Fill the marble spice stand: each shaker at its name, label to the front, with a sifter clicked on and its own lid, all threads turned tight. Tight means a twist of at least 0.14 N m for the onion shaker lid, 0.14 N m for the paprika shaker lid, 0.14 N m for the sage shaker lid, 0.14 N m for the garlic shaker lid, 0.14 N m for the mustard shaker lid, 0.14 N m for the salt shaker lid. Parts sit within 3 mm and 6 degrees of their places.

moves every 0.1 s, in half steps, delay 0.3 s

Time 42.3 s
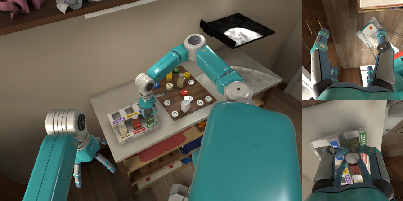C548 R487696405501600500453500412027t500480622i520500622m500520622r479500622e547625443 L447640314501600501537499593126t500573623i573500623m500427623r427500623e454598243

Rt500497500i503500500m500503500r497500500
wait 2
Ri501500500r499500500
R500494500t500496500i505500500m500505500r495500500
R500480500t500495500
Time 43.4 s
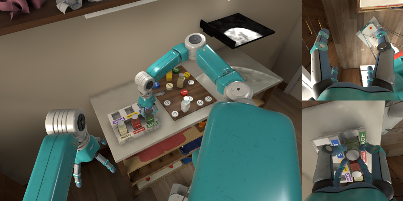C548 R487693405500600500453500412043t500471623i528500623m500528622r471500623e547624443 L447640314501600501537499593126t500573623i573500623m500427623r427500623e454598243

R562472584500468500500
R569484593500464500500
R574488600498462500500
R576490602500462498500
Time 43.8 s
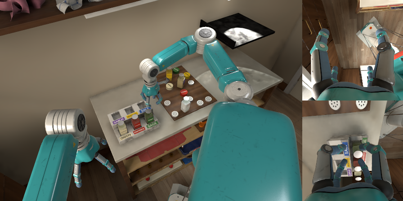C548 R494682414500600500465500406046t500470623i530500623m500530623r470500623e559618446 L447640314501600501537499593126t500573623i573500623m500427623r427500623e454598243

R578494604500462500500
R576496604500460500500
R576498604500460500500
R576502602500460500500
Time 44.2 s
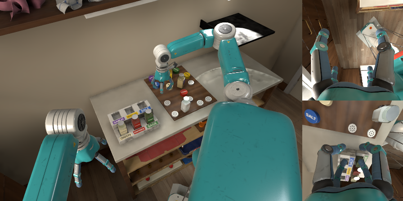C548 R509679436500600500492500400047t500470624i530500623m500530623r470500623e581615447 L447640314501600501537499593126t500573623i573500623m500427623r427500623e454598243

R573510598500462500500
R564516588502466500500
R550522570502476500500
R537526550500486500500
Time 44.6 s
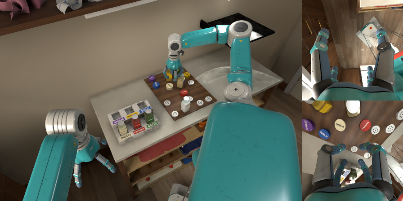C548 R525680458500600499520499402047t500470624i530500623m500530623r470500623e596612444 L447640314501600501537499593126t500573623i573500623m500427623r427500623e454598243

R522524530500492498500
R510518514
R504510503
R502504500
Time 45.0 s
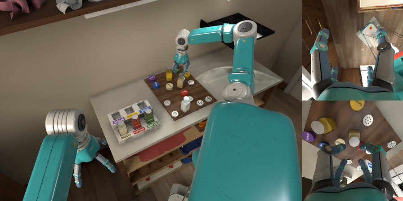C548 R537685475500600499538499408047t500470624i530500623m500530623r470500623e600612443 L447640314501600501537499593126t500573623i573500623m500427623r427500623e454598243

hold
hold
hold
hold
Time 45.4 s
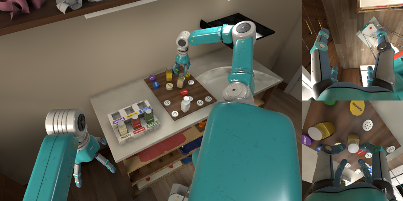C548 R537688476501600500539500408047t500470624i530500623m500530623r470500623e599613443 L447640314501600501537499593126t500573623i573500623m500427623r427500623e454598243

hold
R504512499
R506528501500500502500
R506536501
R504534501
R502526498
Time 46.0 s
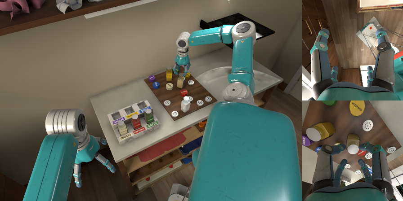C548 R538691476500600500539500408047t500470624i530500623m500530623r470500623e599613444 L447640314501600501537499593126t500573623i573500623m500427623r427500623e454598243

R502516500
R502506500
hold
hold
